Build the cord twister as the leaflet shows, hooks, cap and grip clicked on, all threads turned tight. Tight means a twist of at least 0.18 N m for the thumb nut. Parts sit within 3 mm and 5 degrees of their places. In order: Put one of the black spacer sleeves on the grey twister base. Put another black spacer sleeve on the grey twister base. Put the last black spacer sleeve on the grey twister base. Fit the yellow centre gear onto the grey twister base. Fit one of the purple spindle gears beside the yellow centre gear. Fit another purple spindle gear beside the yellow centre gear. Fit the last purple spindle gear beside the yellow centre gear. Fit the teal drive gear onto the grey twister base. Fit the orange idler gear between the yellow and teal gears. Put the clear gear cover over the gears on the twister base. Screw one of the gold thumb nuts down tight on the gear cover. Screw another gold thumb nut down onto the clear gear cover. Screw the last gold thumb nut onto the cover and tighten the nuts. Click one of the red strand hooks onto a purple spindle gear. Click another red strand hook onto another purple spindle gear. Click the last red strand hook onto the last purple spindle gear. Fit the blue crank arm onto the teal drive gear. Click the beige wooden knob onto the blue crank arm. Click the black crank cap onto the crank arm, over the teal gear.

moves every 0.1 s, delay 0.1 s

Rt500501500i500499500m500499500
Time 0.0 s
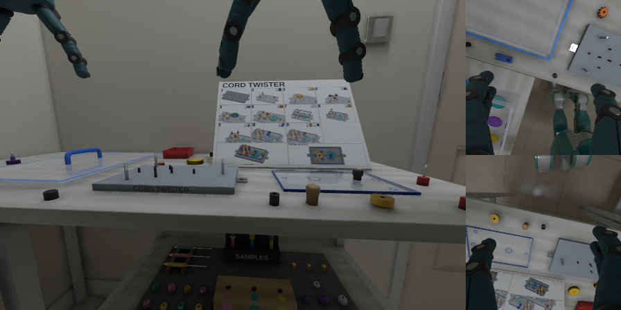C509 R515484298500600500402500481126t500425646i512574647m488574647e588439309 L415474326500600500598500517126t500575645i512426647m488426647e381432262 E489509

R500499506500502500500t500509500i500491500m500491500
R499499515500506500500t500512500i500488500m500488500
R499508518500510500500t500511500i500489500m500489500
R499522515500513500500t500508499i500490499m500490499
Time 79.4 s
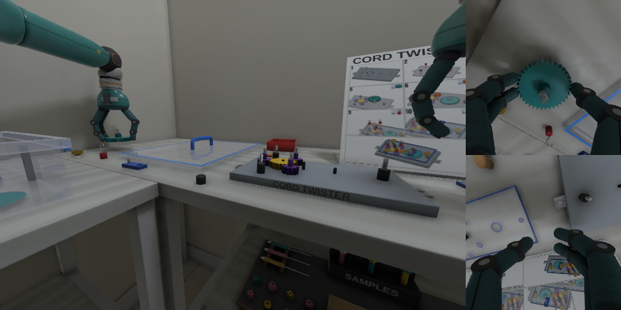C512 R581502302505600503418503557028t500477646i512522647m488522647e621451239 L408510391500600500599500516069t500545645i512459646m488459646e394455317 E528512

R557501469498470500500e522502449 L546474476500496500500
R556503469498469500500 L550485474499496500500
R553508471497469501500 L552493473499496499500
R549514474497469501500 L553497473499495499500
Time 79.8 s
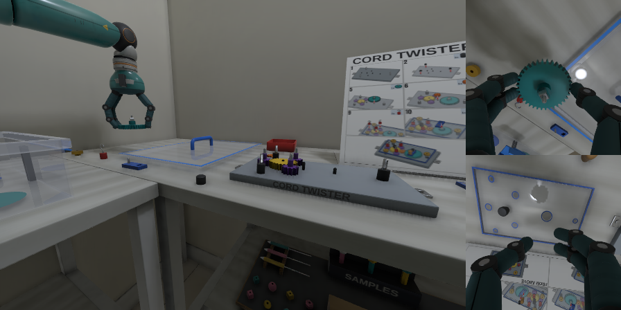C512 R602503290504600503402503522028t500477646i512522647m488522647e628452222 L425502381499600500598501521069t500545645i512459646m488459646e392452315 E528512

R540519479498469501500 L553500472499495499500
R530521484498470501500 L554500472499496499500e508500508
R519518490498475501500 L553500472499496500500
R512514494499482500500 L553500473500496500500
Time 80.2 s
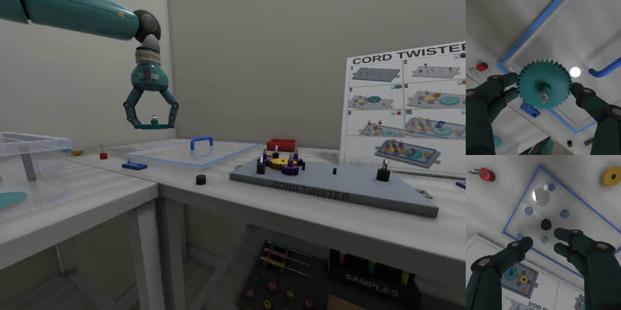C512 R618511282500600500402500479028t500477646i512522647m488522647e631455209 L448502369500600500596500527069t500545645i512459646m488459646e394452316 E528512

R506508497500490500500 L553501472499496500500
R502502499500496500500 L554500472499496499500
L554500472499495499500
L553500472500495500500e533505522
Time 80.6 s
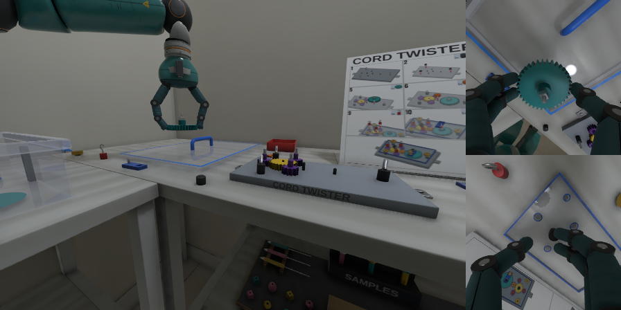C512 R620514281500600500406500466028t500477646i512522647m488522647e631456207 L473502355500600500594501534069t500545645i512459646m488459646e405456326 E528512

L553500472500496500500e536503521
L553500472500496500500
L553500472499496500500
L553500472500496499500
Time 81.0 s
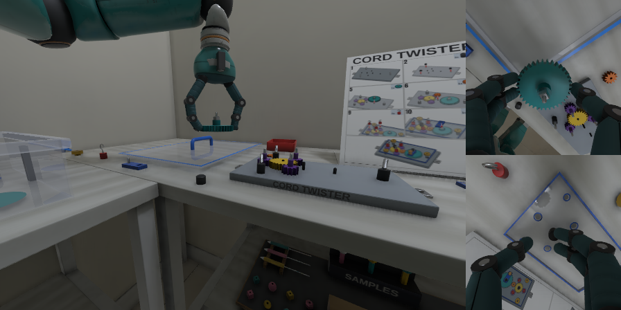C512 R620514281500600500406500466028t500477646i512522647m488522647e631456207 L493502344499600500592501539069t500545645i512459646m488459646e418457333 E528512

L553500472500496499500
L553500472500495500500
L552500472500495500500e554500506
L552501472500496500500e553497502
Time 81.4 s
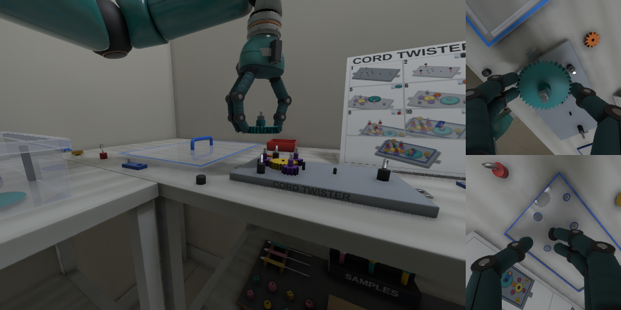C512 R620514281500600500406500466028t500477646i512522647m488522647e631456207 L515502332499600500589501545069t500545645i512459646m488459646e440460339 E528512

Re500499499 L551503473500496499500
L549508475500496500500
L538515481500496499500
L524526486500496500500
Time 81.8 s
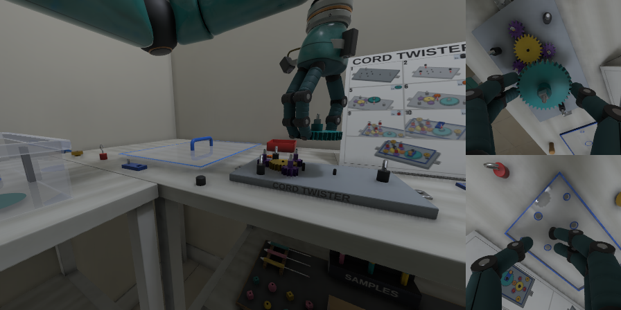C512 R620514281500600500406500466028t500477646i512522647m488522647e631456207 L537505320499600500586501550069t500545645i512459646m488459646e463458338 E528512

L514523493500497499500
L508517496500498499500
L503509498
hold
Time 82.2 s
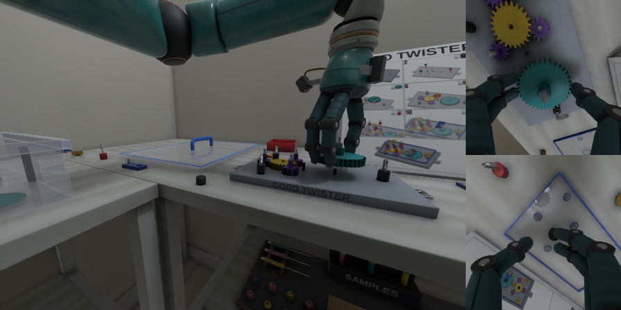C512 R620514281500600500406500466028t500477646i512522647m488522647e631456207 L542513317500600500584501554069t500545645i512459646m488459646e470463337 E528512

hold
L499500501
hold
hold
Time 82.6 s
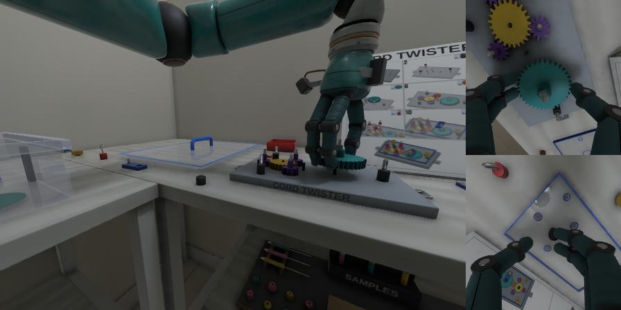C512 R620514281500600500406500466028t500477646i512522647m488522647e631456207 L542514317500600500584500554069t500545645i512459646m488459646e470464337 E528512

hold
L499499500
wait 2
L500500500
hold
L500501499500499500500
L499502498
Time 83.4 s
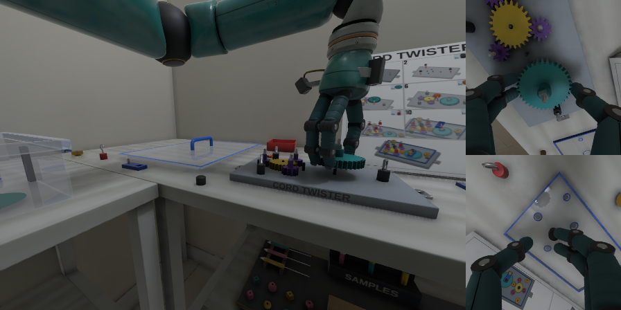C512 R620514281500600500406500466028t500477646i512522647m488522647e631456207 L542513317500600500584500554069t500545645i512459646m488459646e470464337 E528512

L499502498500499501500
L499502499
L500503499
L500505500
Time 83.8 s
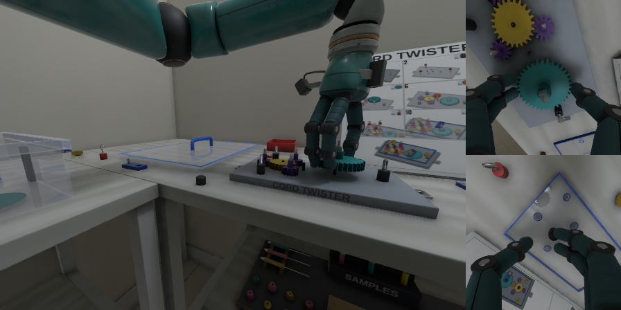C512 R620514281500600500406500466028t500477646i512522647m488522647e631456207 L541514317499600500583501555069t500545645i512459646m488459646e470464337 E528512

L500507500
L500508500
L500507500
L500504500
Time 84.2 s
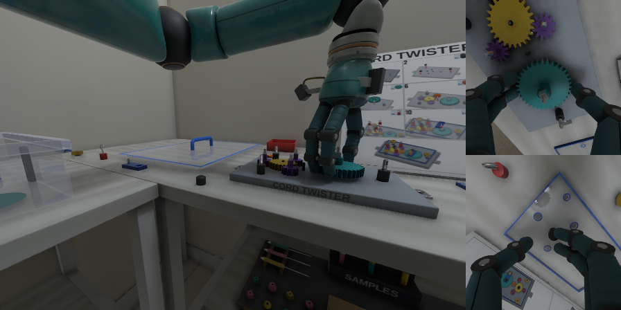C512 R620514281500600500406500466028t500477646i512522647m488522647e631456207 L541517317499600500583501555069t500545645i512459646m488459646e470466337 E528512

L500502500
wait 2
L500500500t500495500i500504500m500504500
Lt500500501i500500501m500500501
L500499500t500502500i500498500m500498500
L500498500t500503500i500497500m500497500
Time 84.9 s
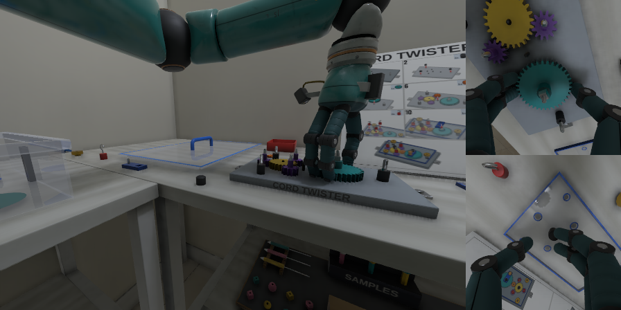C512 R620514281500600500406500466028t500477646i512522647m488522647e631456207 L541518317499600500583501555070t500546646i512458647m488458647e470466337 E528512

L500493500t500504499i500496499m500496499
L500487501500501500500t500504500i500494500m500494500
L498478506500505500500t500502500
L495470513500510500500
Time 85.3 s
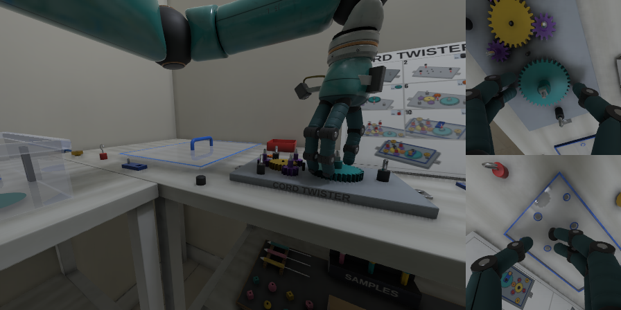C512 R620514281500600500406500466028t500477646i512522647m488522647e631456207 L541515317499600500584501555078t500550645i512454646m488454646e470465337 E528512

L492465520500516500500
L489466527499521500500
L486475535499522500500e483483502
L484486541500522500500e480486501
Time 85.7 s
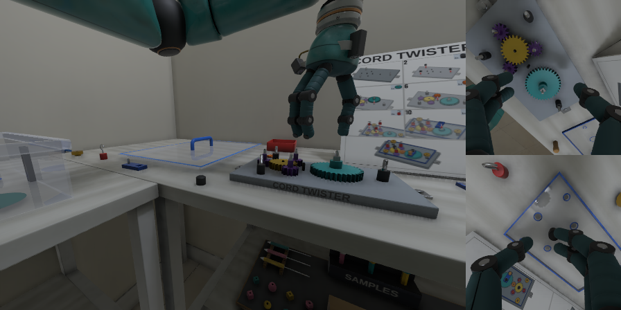C512 R620514281500600500406500466028t500477646i512522647m488522647e631456207 L538500327499600499595501531082t500551645i512452647m488451647e464456337 E528512

L483497543500523499500
L483506542500523500500
L484517540501523500500
L486526534501523500500
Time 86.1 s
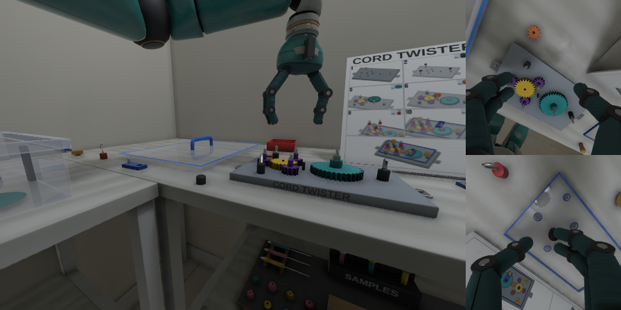C512 R620514281500600500406500466028t500477646i512522647m488522647e631456207 L531499343499600499600501503082t500551645i512452647m488451647e459456338 E528512

L488532527500523500500
L492531519500522499500
L495526512500519500500
L497517508501514500500
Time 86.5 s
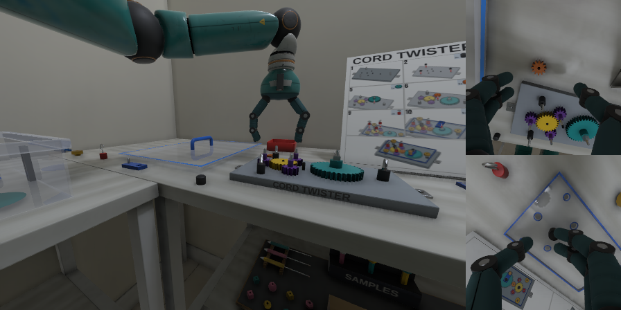C512 R620514281500600500406500466028t500477646i512522647m488522647e631456207 L526512355500600499594500466082t500551645i512451647m488451647e454464340 E528512

L499509504501508500500
L499503501
hold
hold
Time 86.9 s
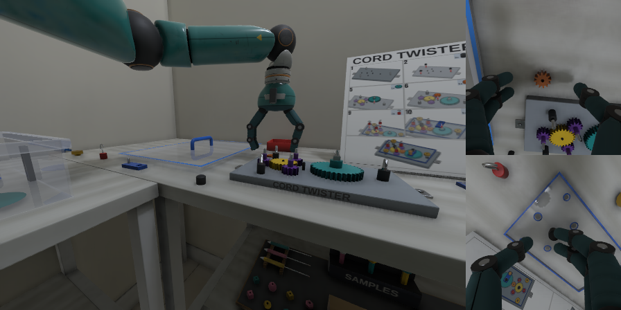C512 R620514281500600500406500466028t500477646i512522647m488522647e631456207 L526516357499600500590501457082t500551645i512451647m488451647e454465340 E528512

hold
hold
hold
L501500499
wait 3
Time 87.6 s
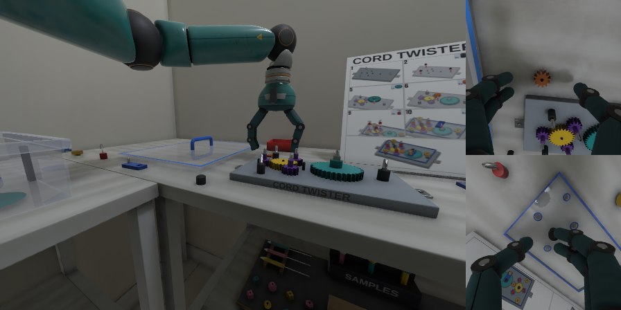C512 R620514281500600500406500466028t500477646i512522647m488522647e631456207 L526516356499600500590501457082t500551645i512451647m488451647e454465340 E528512

L500501500t500489500i500508500m500508500
L500503501t500486500i500512500m500512500
L500504501i500512500m500512500
L500504500t500491500i500512500m500512500
L500504500t500489500i500512500m500512500
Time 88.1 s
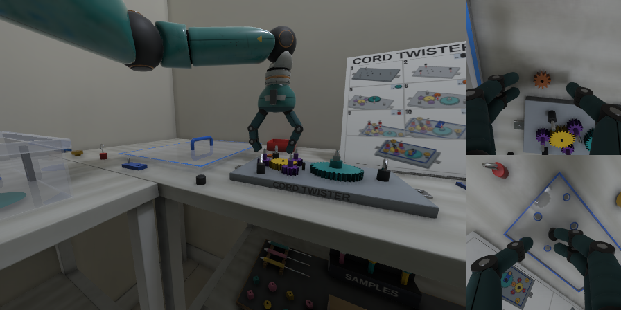C512 R620514281500600500406500466028t500477646i512522647m488522647e631456207 L526517357499600500590501457061t500539646i512461647m488461647e454465340 E528512

L500504500t500495500i500504500m500504500
L500504500t500496499i500503499m500503499
L500504500t500497500i500503500m500504500
L500504500t500497500i500502500m500502500
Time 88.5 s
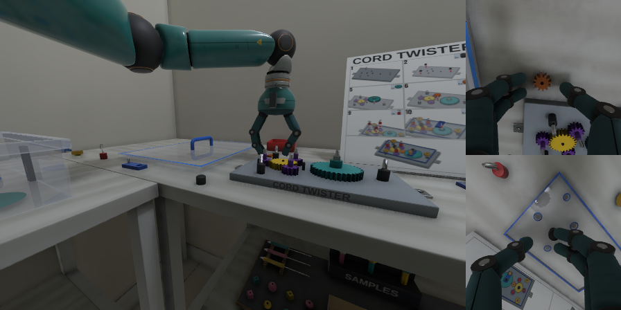C512 R620514281500600500406500466028t500477646i512522647m488522647e631456207 L526518357499600500590501457045t500531645i512469647m488469647e454466340 E528512

L500504500t500495499i500504499m500504499
L500504500t500497500i500503500m500503500
L500505500i500502500m500502500
L500505500t500496500i500504500m500504500
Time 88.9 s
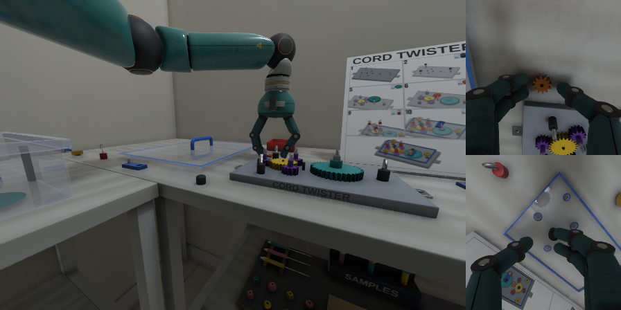C512 R620514281500600500406500466028t500477646i512522647m488522647e631456207 L526520357499600500590501457036t500527645i512473646m488473646e454467340 E528512

L499504500t500499500i500501500m500501500
Lt500501500
hold
hold
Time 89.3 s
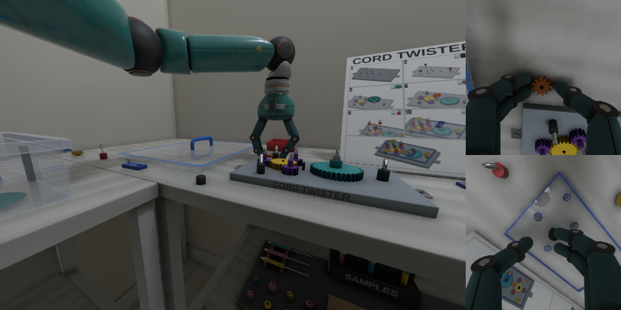C512 R620514281500600500406500466028t500477646i512522647m488522647e631456207 L526521357500600500590500457033t500525645i512475646m488475646e453468340 E528512

hold
L500500500t500497500i500503500m500503500
Li500504500m500504500
Lt500496500
Lt500496500i500504500m500504500
Li500504500m500504500
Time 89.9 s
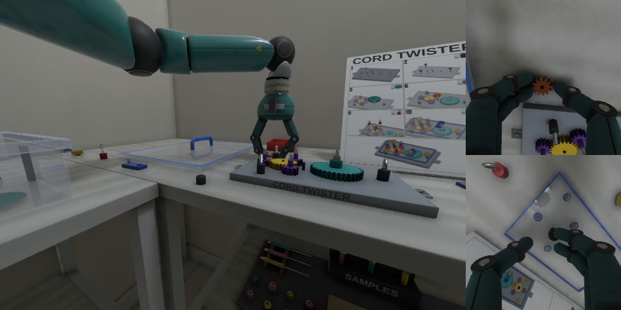C512 R620514281500600500406500466028t500477646i512522647m488522647e631456207 L526521357500600500590500457028t500523645i512478646m488478646e453468340 E528512

Lt500496500i500504500m500504500
Lt500496500i500504500m500504500
Li500504500m500504500
L500500500t500499500i500501500m500501500
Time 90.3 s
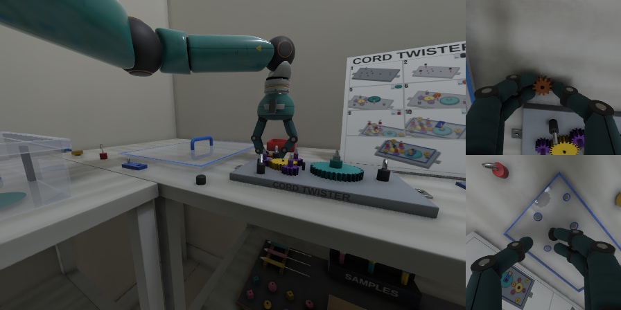C512 R620514281500600500406500466028t500477646i512522647m488522647e631456207 L526521357500600500590500457021t500520645i512482646m488482646e453468340 E528512

L500499500t500496499i500502499m500502499
L500494500t500493497i500505498m500505498
L501487499t500492497i500506498m500506498
L501477495500499500500t500492497i500507498m500507498
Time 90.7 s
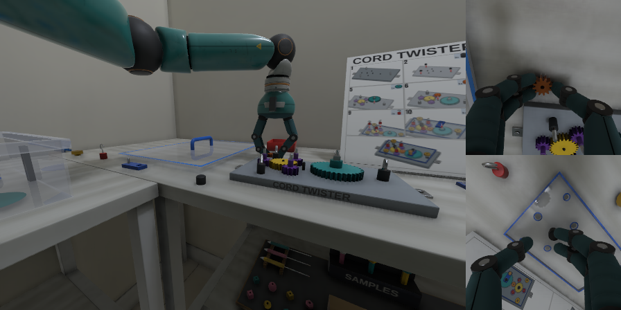C512 R620514281500600500406500466028t500477646i512522647m488522647e631456207 L526520357499600500590501457019t500519645i512482646m488483646e453467340 E528512

L502468490500498500500
L503458484500497500500
L505455477499496500500m500506498
L507464464499496500500
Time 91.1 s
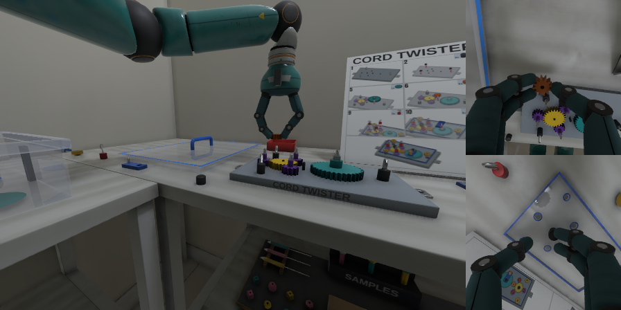C512 R620514281500600500406500466028t500477646i512522647m488522647e631456207 L527502350500600500592500461018t500518645i512483646m488483646e455459339 E528512

L509480454500497500500e505487497
L509501451500497500500e506496500
L508519454499496500500e508505500
L506530464499496501500
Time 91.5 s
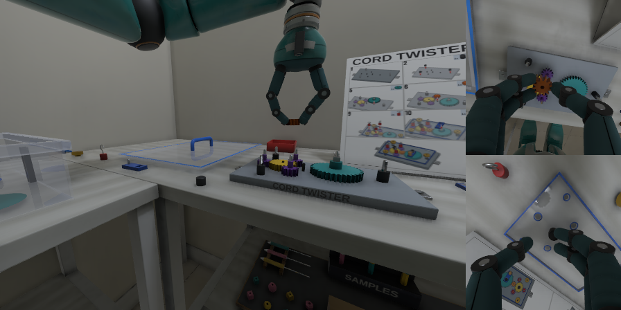C512 R620514281500600500406500466028t500477646i512522647m488522647e631456207 L530501330500600500594500466018t500518645i512483646m488483646e457457339 E528512

L504530476500496500500
L502525485499497500500
L501518491499498500500
L501509496
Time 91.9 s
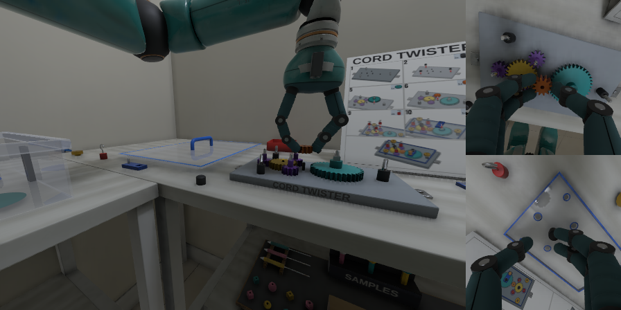C512 R620514281500600500406500466028t500477646i512522647m488522647e631456207 L531511323499600500595500470018t500518645i512483646m488483646e459461339 E528512

hold
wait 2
L499501500501500501500
L499502500501500502500
L500504500
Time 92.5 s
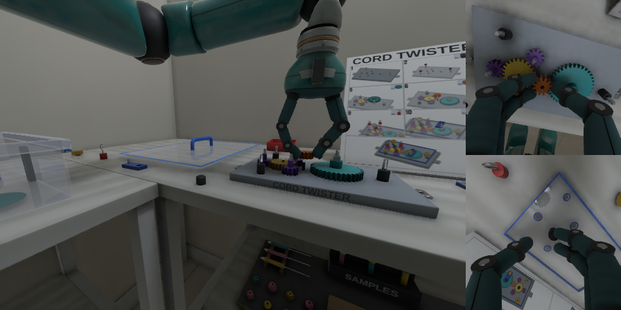C512 R620514281500600500406500466028t500477646i512522647m488522647e631456207 L531513322499600500596501471018t500518645i512483646m488483646e460462339 E528512

L500506500
L500506500500501500500
L500504500
hold
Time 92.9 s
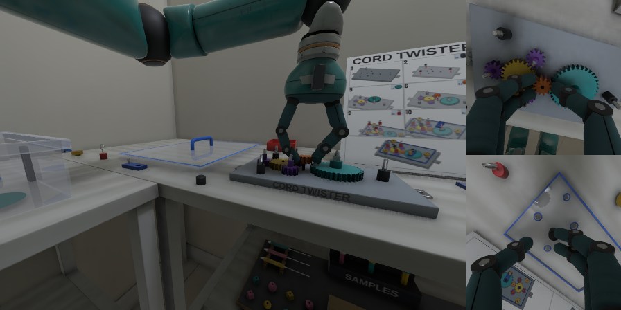C512 R620514281500600500406500466028t500477646i512522647m488522647e631456207 L531515322498600501595502470018t500518645i512483646m488483646e460463339 E528512

L500501500
hold
hold
R493502498t500503499i500497499m500498499 L500500500t500496499i500503499m500503499
R488505496t500506498i500495498m500495498 Lt500501500i500501500m500501500
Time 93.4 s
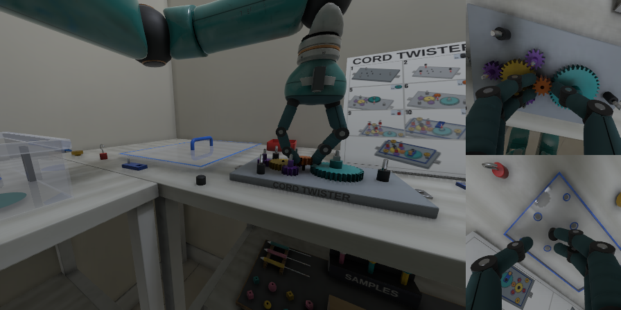C512 R620514281500600500406500466028t500477646i512522647m488522647e631456207 L531515322498600501595502470018t500518645i512483646m488483646e460463339 E528512

R491507497t500502499i500498499m500498499 L500499500t500502500i500498500m500499500
R497509499t500504499i500497499m500497499 L500498500t500503500i500497500m500497500
R500510500t500498501i500501501m500501501 L500496500i500497500
R500510500 L500495500
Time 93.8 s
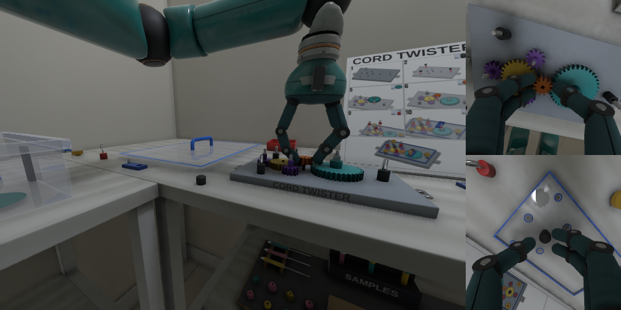C512 R616517280500600500406500466020t500482644i512519646m488518645e631457206 L531514322498600501595502470023t500521645i512481646m488481646e460463339 E528512

R500510500 L500496500t500501500i500498500m500498500
R500510500 Lm500498500
R500506500 Lt500501500
hold
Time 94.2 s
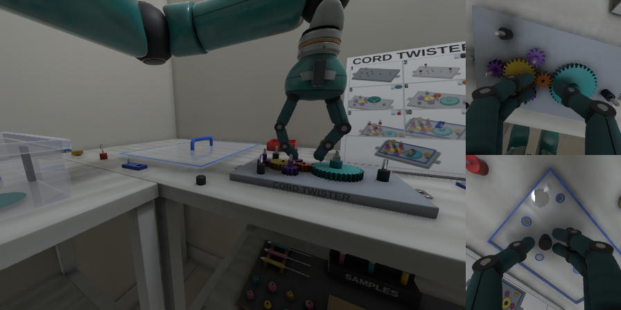C512 R616521280500600500406500466023t500479645i512520646m488520646e631458207 L531513322498600501595502470026t500522645i512479647m488479646e460462339 E528512

Lm500499500
hold
Rt500503500i500497500m500497500 L501499500t500503500i500497500m500497500
R500501500t500504500i500496500m500496500 L501494500
R500500500t500504500 L499488501500499500500
Rt500504500i500496500m500496500 L490483504500498500500
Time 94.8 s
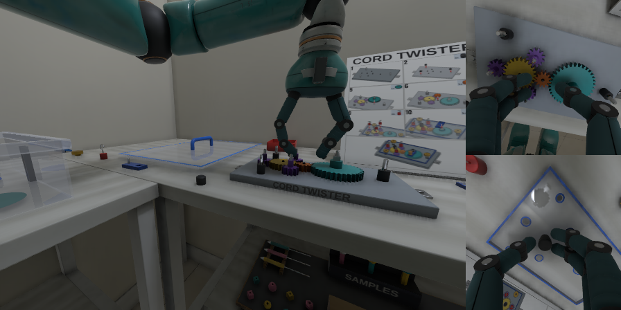C512 R616521280500600500406500466018t500482645i512517646m488517646e631458207 L531511322498600501595502470032t500525645i512476647m488476646e460462339 E528512

Rt500504500i500496500m500496500 L479481509500497500500
Rt500504500i500496500m500496500 L467485514500495500500
Rt500504500i500496500m500496500 L458492518500493500500
Rt500500501i500501500m500501500 L453497520500492500500
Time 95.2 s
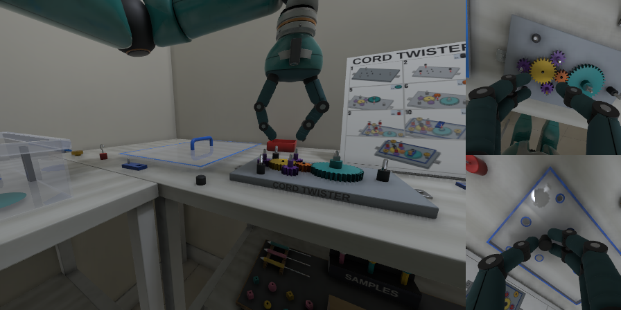C512 R616521280500600500406500466011t500485645i512514647m488514646e631458207 L521505327498600501597502476033t500526645i512476647m488476646e452458339 E528512

Rt500509496i500493497m500493497 L452499521499492500500
Rt500518491i500486494m500486494 L452500520499493500500e449493489
Rt500525486i500480491m500480491e500499501 L453500520500493500500e452494486
Rm500482492 L453499520500492500500e454496484
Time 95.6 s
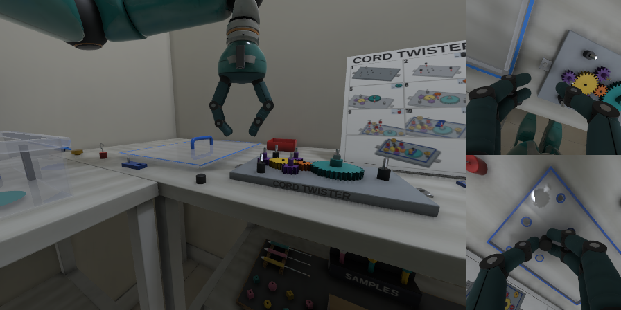C512 R616520280500600500406500466006t500488644i512512646m488511646e631457207 L498504337499600500599501488033t500526645i512475647m488476646e425456335 E528512

L453500521500492500500e456494481
L452502520500493500500
R500499500 L454502519500493499500
R499494500 L458504518500493500500
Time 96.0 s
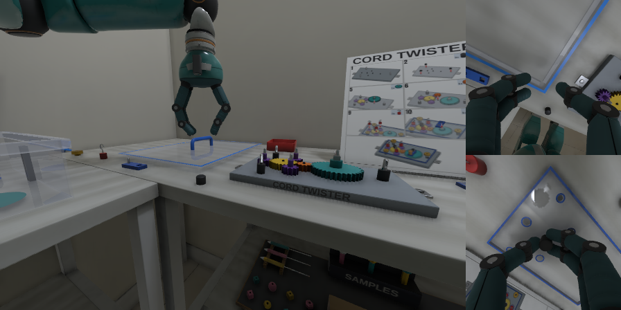C512 R616521280500600500406500466006t500488644i512512646m488511646e631457207 L478505346500600500600500499033t500526645i512475647m488476646e406454326 E528512

R497487500500501500500 L465506515500493500500
R491479499500506500500 L475507511500494500500
R484473498500511500500 L484507507500495500500
R480472497500518500500 L492505503
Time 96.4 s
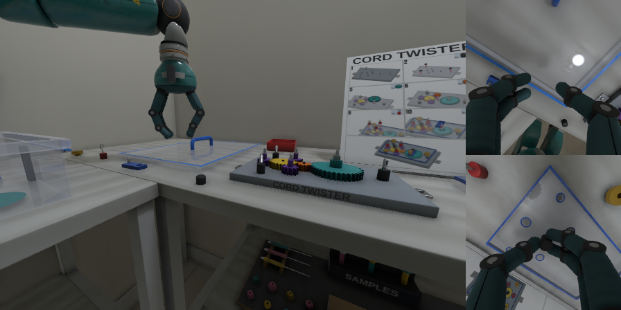C512 R613513279500600500403500474006t500489644i512512646m488511646e631455207 L466507351500600500600500508033t500526645i512475647m488476646e398453320 E528512

R479473498500522500500
R476477497500524501500
R472481497500525501500e497489507
R469486496500525501500
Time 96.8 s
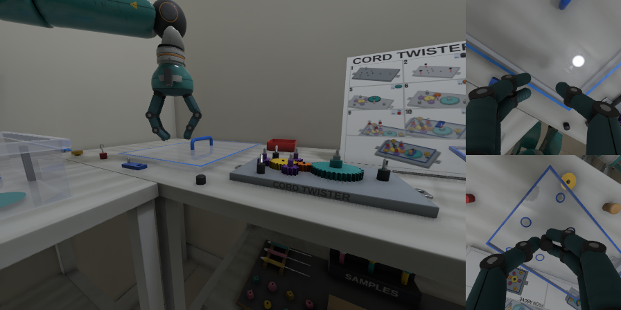C512 R602503278500600500400500508006t500489644i512512646m488511646e630451209 L466508351500600500600500509033t500526645i512475647m488476646e398453320 E528512

R468489496500525501500
R468493496500525500500
R467495496501525500500
R466497495501525501500
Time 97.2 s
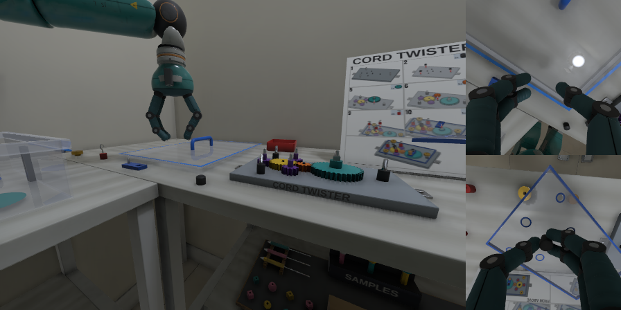C512 R590500276501600500408501539006t500489644i512512646m488511646e629449212 L466508351500600500600500509033t500526645i512475647m488476647e398453320 E528512

R465499495500525501500
R466500497500525501500
R466499499500525501500
R466499500500525501500t500522488m500482491e491491523
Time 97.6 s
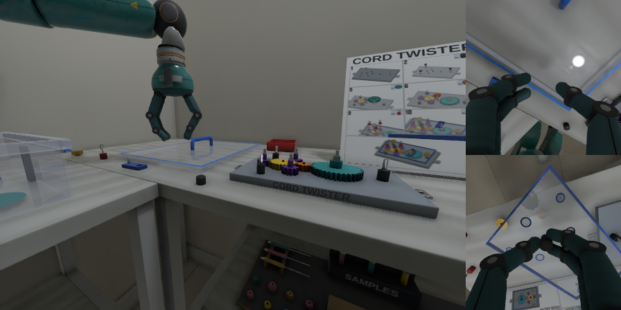C512 R576500275500600500428500570006t500489644i512512646m488511646e628448220 L466508351500600500600500509033t500526645i512475647m488476646e398453320 E528512

R466500503500525500500
R466500507501525500500
R467499510501525500500
R469499514500525501500
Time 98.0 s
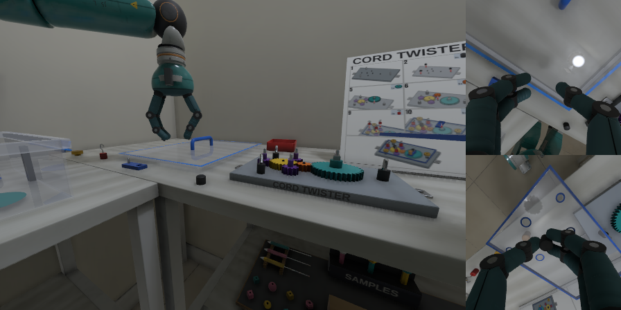C512 R561500276500600500458500591006t500489644i512512646m488511646e623445232 L466508351500600500600500509033t500526645i512475647m488476646e398453320 E528512

R471499517500525501500
R472500520500525500500
R474500522501525500500e478491527
R476500524501525500500
